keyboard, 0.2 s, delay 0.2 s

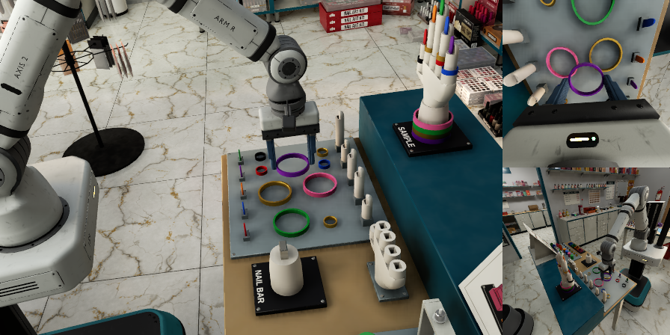R 16 590 793, 0 100 1, -100 0 -6, 67. Camera 649, -7 60 80, 99 12 0

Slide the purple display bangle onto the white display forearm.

> a4 r16 s41 x4
